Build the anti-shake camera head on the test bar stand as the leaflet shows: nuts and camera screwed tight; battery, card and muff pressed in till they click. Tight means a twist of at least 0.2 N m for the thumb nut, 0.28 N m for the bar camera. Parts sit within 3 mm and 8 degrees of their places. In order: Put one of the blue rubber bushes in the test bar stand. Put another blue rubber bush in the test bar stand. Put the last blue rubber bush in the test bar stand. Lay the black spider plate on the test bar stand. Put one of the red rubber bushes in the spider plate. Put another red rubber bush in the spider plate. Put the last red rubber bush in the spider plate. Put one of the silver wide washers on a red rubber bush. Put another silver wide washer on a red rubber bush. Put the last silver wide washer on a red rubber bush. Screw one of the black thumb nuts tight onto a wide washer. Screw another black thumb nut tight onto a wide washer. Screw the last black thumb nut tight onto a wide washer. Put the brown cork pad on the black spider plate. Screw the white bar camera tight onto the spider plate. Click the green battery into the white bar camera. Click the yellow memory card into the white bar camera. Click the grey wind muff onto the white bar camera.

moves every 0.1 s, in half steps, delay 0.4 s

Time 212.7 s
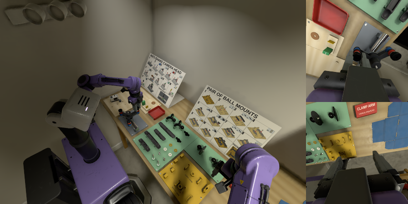C545 R565648288500600500561500421094e524629225 L469677414500600500427500431025e389636435

L502500500500638500500
L502500500500638500500e510530508
L502500500500640500500
L502500500500640500500
L502500500498640500500
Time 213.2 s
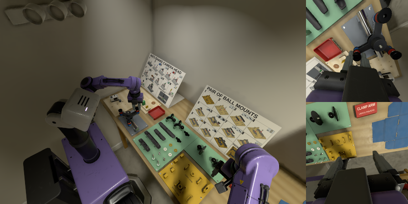C545 R565648288500600500561500421094e524630225 L469677414500600500402499518025e391641437

L502500500498640500500e512530507
L502500500498640500500
L502500500500640498500
L502500500500640498500e516536505
L502500500500640498500
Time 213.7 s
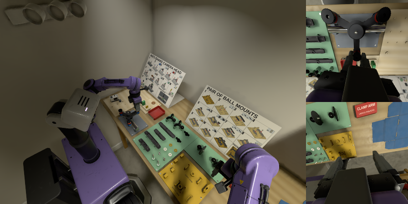C545 R565648288500600500561500421094e523630225 L469677414499600500476500597025e393648439

L502500500500636500500
L502500500500622500500
L502500500500600500500
L502500500500564500500
hold
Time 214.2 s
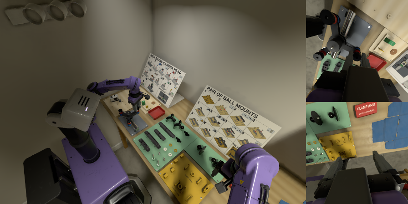C545 R565648288500600500561500421094e524630225 L469677414500600500564500577025e396654440

hold
hold
hold
L502500500500500500514
L502500500500500500510
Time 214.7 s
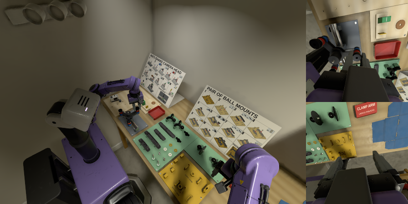C545 R565648288500600500561500421094e524630225 L469677414500600500595500530025e398658440

hold
hold
L498500498500474500500e500500500
L498500500500430500500
L500500500500390500500
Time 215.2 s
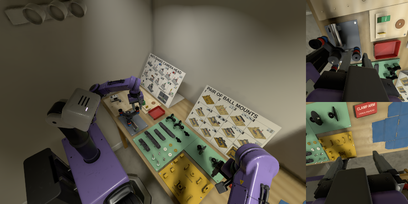C545 R565648288500600500561500421094e524630225 L469677414500600500595500530035e398658440

L500500500500368500500
L500498500500362498500e484470497
L500498500500360498500
L500500500500360498500
L500500500500362500500
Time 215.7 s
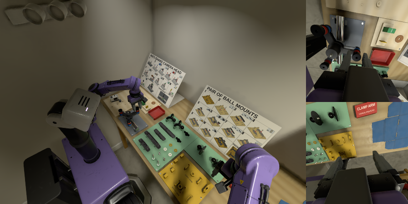C545 R565648288500600500561500421094e523630225 L469677414500600500575500567035e397656440

L500500500500362500500e490470494
L500498500500362500500
L500500500500360500500
L498500500500360500500e488474493
L498500500500360500500
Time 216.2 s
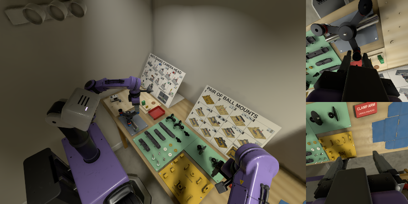C545 R565648288500600500561500421094e524629225 L469677414500600500480500598035e394649439

L500498500500362500500
L500498500500362500500e492478494
L500498500500360500500
L500500500500360500500
L500500500500360500500
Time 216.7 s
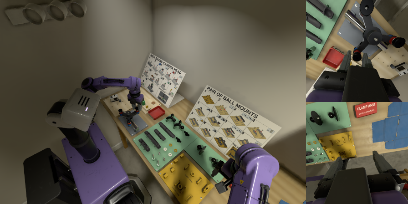C545 R565648288500600500561500421094e524629225 L469677414500600500402500522035e391642437

L500500500500362500500e492474490
L500500500500362500500
L500500500500362500500
L500500500500360500500e495472488
L500500500500360500500
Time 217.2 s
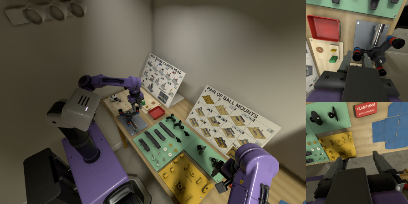C545 R565648288500600500561500421094e524629225 L469677414500600500425500434035e389637436

L500498500500360500500
L500498500500360500500e495468484
L500498500500360500500
L498500500500370500500e495472484
L498500500500384500500
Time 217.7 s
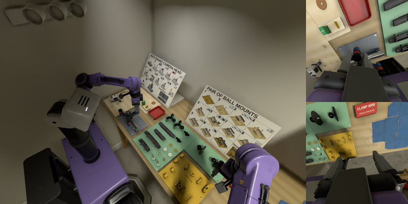C545 R565648288500600500561500421094e524629225 L469677414500600500519500402035e388631433

L498500500500414500500
L500500500500450500500
hold
hold
hold
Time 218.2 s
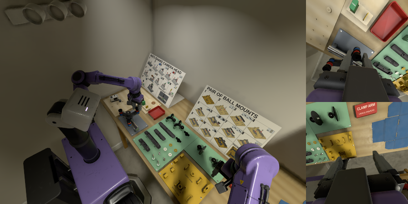C545 R565648288500600500561500421094e524629225 L469677414500600500591500459035e387624429

L500498500500502500486
hold
hold
hold
L500500500500508500500
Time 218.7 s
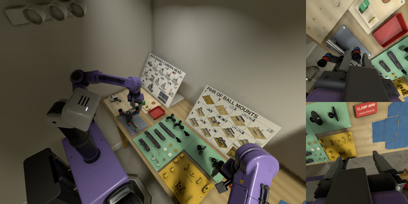C545 R565648288500600500561500421094e524629225 L469677414500600500596500473035e386622428

L500500500500546500495e501520512
L500500500500590500500
L502500500500624500500
L502500500500636500500e505536520
L500500500500638500500
L500500500500638500500
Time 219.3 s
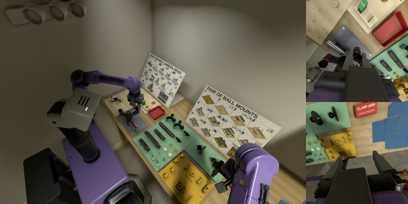C545 R565648288500600500561500421094e524629225 L469677414500600500594500466025e386623428

L500500500498640500500e505534516
L500500500498640500500
L500500500500640500500
L500500500500640500500e507528512
L500500500500640500500
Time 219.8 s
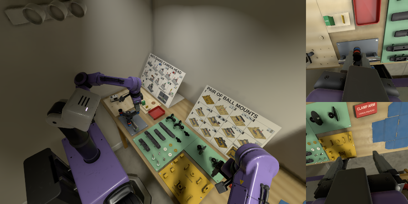C545 R565648288500600500561500421094e523630225 L469677414500600500525500403025e388630432

L500500500500640500500
L502500500500638500500e510528510
L502500500500638500500
L502500500500638500500
L502500500500640500500e508532510
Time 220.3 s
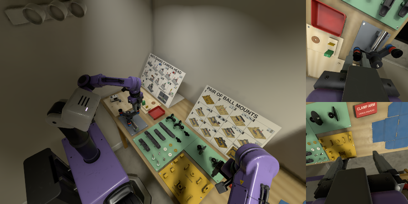C545 R565648288500600500561500421094e524629225 L469677414500600500422500438025e389637436

L502500500500640500500
L502500500498640500500
L502500500498640500500
L502500500498640500500e510528506
L502500500500640498500
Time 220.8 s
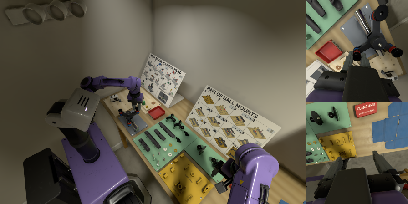C545 R565648288500600500561500421094e524629225 L469677414500600500407499536025e392643438

L502500500500640498500
L502500500500638498500e514532505
L502500500500638500500
L502500500500640500500
L502500500500638500500e518540505
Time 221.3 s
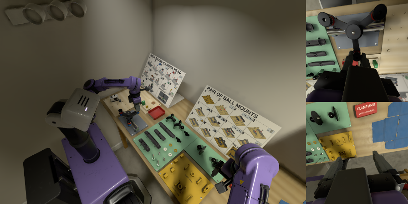C545 R565648288500600500561500421094e524630225 L469677414499600500474500597025e393648439

L502500500500622500500
L502500500500600500500
L502500500500564500500
hold
hold
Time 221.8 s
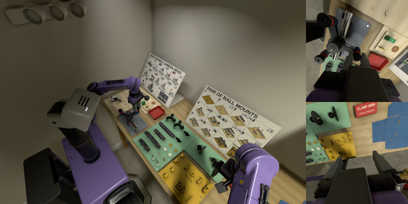C545 R565648288500600500561500421094e524629225 L469677414500600500577500564025e397656440

hold
hold
L502500500500500500514
L502500500500500500510
hold
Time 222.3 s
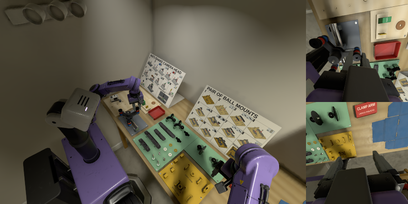C545 R565648288500600500561500421094e524629225 L469677414500600500595500532025e398658440

hold
L498500498500474500500
L498500498500430500500
L500500500500390500500
L500500500500368500500
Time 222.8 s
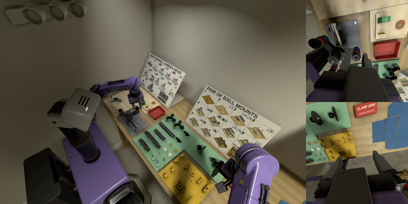C545 R565648288500600500561500421094e524629225 L469677414500600500595500532035e398658440

L500500500500362498500e482472497
L500498500500360498500
L500500500500360498500
L500500500500360500500
L500500500500362500500e488474495
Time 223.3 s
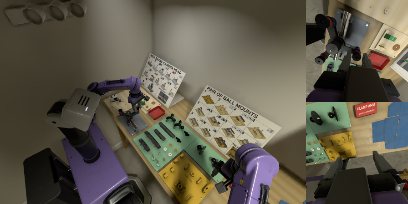C545 R565648288500600500561500421094e524629225 L469678414499600500549500587035e395653439

L500498500500362500500
L500498500500362500500
L500500500500360500500
L498500500500360500500e490478494
L498500500500360500500
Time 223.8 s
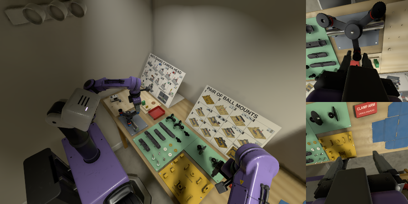C545 R565648288500600500561500421094e524629225 L469678414500600500449500586035e393646438

L500500500500362500500
L500498500500362500500
L500498500500360500500e492474492
L500498500500360500500
L500500500500360500500
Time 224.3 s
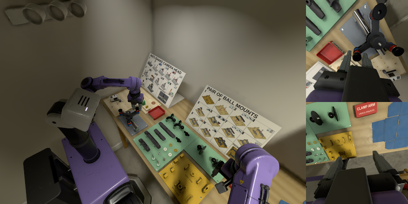C545 R565648288500600500561500421094e524629225 L469678414500600500400500500035e390641437

L500500500500362500500e492474490
L500500500500362500500
L500500500500362500500
L500500500500360500500e495472486
L500498500500360500500
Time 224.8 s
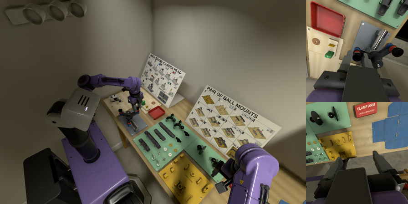C545 R565648288500600500561500421094e524629225 L469678414500600500441500419035e389636435

L498500500500360500500
L500498500500360500500e495468484
L500500500500372500500
L500500500500390500500
L500500500500420500500
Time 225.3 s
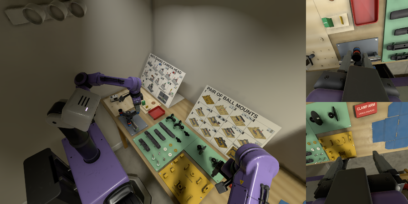C545 R565648288500600500561500421094e523630225 L469678414500600500550500413035e387628431

hold
L500498500500482500500
hold
hold
hold
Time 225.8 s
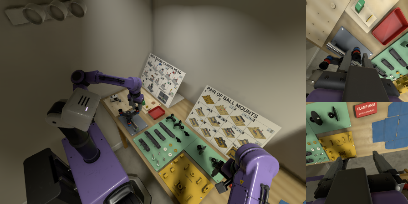C545 R565648288500600500561500421094e524629225 L469678414500600500595500470035e387622428

L500500500500502500465
hold
hold
hold
hold
hold
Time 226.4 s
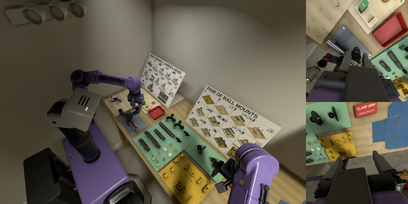C545 R565648288500600500561500421094e524629225 L469677414500600500596500472028e387622428

L500500500500546500500e501520512
L500500500500592500500
L500500500500628500500
L502500500500638500500e505536520
L502500500500640500500
L502500500498640500500
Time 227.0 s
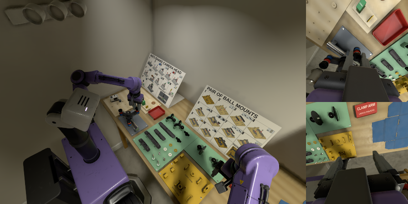C545 R565648288500600500561500421094e524630225 L469677414500600500587501451025e387624429

L500500500498638500500e505534516
L500500500500638500500
L500500500500640500500
L500500500500640500500e507530512
L500500500500640500500
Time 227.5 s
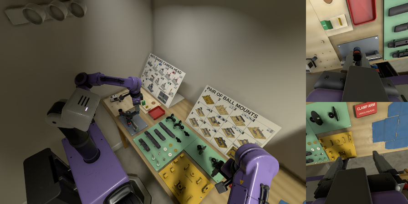C545 R565648288500600500561500421094e524630225 L469677414500600500513500401025e388630432

L500500500500640500500
L500500500500640500500
L500500500500638500500e508530510
L500500500500638500500
L502500500498634500500
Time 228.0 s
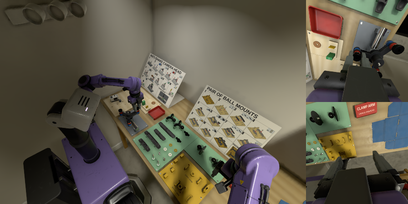C545 R565648288500600500561500421094e523630225 L469677414500600500415500448025e390637436

L502500500498612500500
L502500500500588500500
L502500500500570500500e508516504
L502500500500562500500
L502500500500560500500
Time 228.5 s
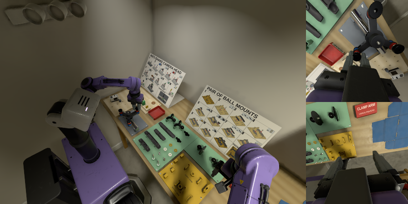C545 R565648288500600500561500421094e524630225 L469678414500600500410500543025e391643437

L502500500500558500500
L502500500500548500500
L502500500500536500500
L502500500500526500500
L500500500500522498500
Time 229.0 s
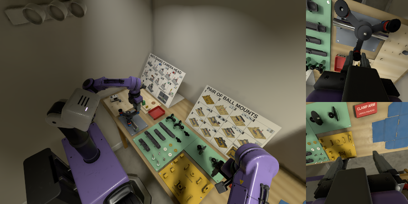C545 R565648288500600500561500421094e524630225 L469678414500600500436500577025e392645438

L500500500500498500500
hold
hold
hold
hold
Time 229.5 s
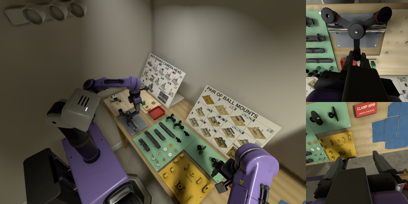C545 R565648288500600500561500421094e524630225 L469678414500600500456500590025e392647438

L500500500500510500500
L500500500500522500500
L500500500500524500500
hold
hold
hold
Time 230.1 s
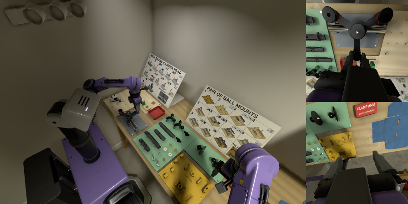C545 R565648288500600500561500421094e524630225 L469678414500600500456500590025e393646438

L500500500500502500515
L500500500500502500510
hold
hold
L500500500500492500500
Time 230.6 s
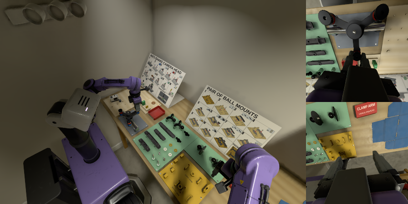C545 R565648288500600500561500421094e524630225 L469678414500600500462500592025e393647438

L500500500500454500500
L500500500500410500500e492488498
L500500500500376498500
L500500500500364498500
L498498500500362500500
L498498500500362500500e492474492
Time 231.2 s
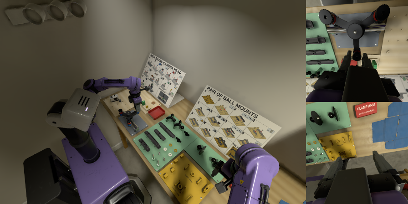C545 R565648288500600500561500421094e524630225 L469678414500600500450500586035e392645438

L500498500500360500500
L500500500500366500500
L500500500500400500500
L500494500500438500500
L502470504500470500500
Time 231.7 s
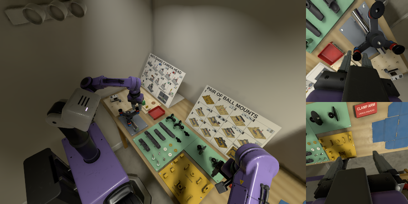C545 R565648288500600500561500421094e524630225 L469678414500600500401500514035e390641437

L507446512500484500500e508478494
L524440535500480500500e524474493
L543454558500468500509e536476496
L558488579500458500500e544486498
L562520587500454500500e548498502
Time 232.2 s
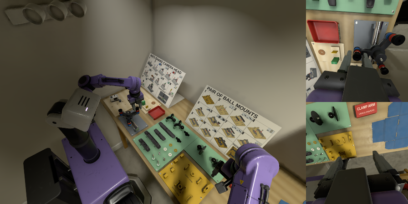C545 R565648288500600500561500421094e523630225 L469675415500600500415500447035e390635435

L564550591500452500500e550512506
L564566593500452500500e552520508
L564576591502452500500e556528509
L564580591502452498500
L560582585502456498500
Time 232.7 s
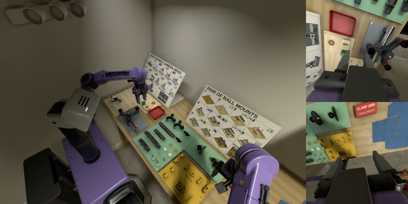C545 R565648288500600500561500421094e524630225 L478669426500600500429500430044e397632434

L553584577502460498500
L536580554502472498500
L521570531502484498500
L507546512
hold
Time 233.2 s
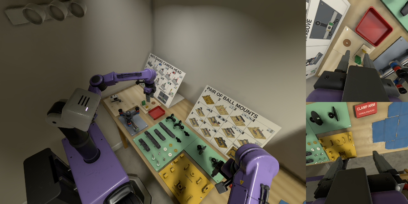C545 R565648288500600500561500421094e524630225 L492684446499600499458499409044e409637436

L500508500
hold
hold
hold
hold
